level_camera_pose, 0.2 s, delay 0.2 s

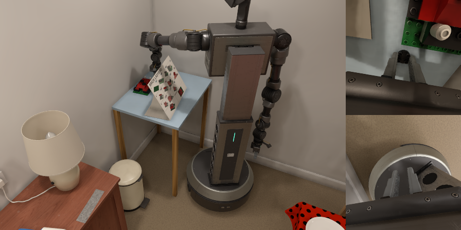R 628 1591 1443, 1 99 -16, -38 -15 -91, 20. L -129 1223 1958, 0 100 -1, -92 0 38, 24. Base. Camera 2042, 0 63 77, 100 0 0
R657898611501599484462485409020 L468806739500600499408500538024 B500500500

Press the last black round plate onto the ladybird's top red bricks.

L468795739500600499408500538013
